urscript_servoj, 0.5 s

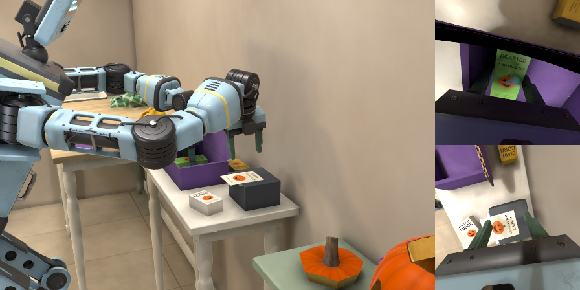R joints 110 38 -61 72 80 -95 -57, 650 -276 142, 14 20 -97, 99 -6 13, 69. L joints 120 10 -100 71 92 -80 59, 581 28 23, 1 0 -100, -4 -100 0, 63. Torso joints 345. Base. Camera 88 -1473 584, 35 88 -30, 93 -38 -2
servoj([1.9224, 0.6656, -1.0602, 1.2595, 1.4032, -1.6634, -0.9894]) # right
rq_move(95) # right
servoj([2.0964, 0.1661, -1.7470, 1.2365, 1.5994, -1.3927, 1.0312]) # left
rq_move(109) # left
set_torso([0.345])
set_base([0.000, 0.000, 0.0000])

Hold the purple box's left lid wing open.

servoj([2.1858, 0.1893, -1.6730, 1.2693, 1.6496, -1.5019, 1.0253]) # left
rq_move(116) # left
